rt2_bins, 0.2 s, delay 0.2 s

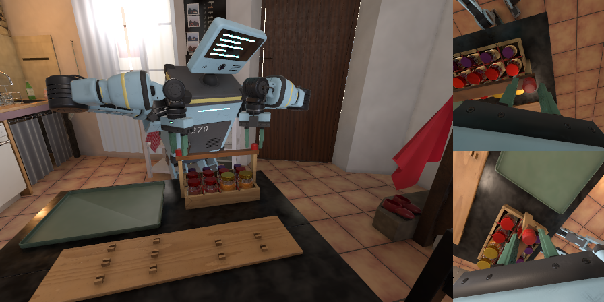R 359 -252 932, -1 0 -100, -91 -41 1, 40. L 457 9 935, 2 0 -100, 72 69 1, 40. Base. Camera 1021 -483 1172, -79 51 -33, 55 84 -1

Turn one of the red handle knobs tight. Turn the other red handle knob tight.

0 122 112 145 128 128 160 162 134 144 145 128 128 162 162 128 128 128
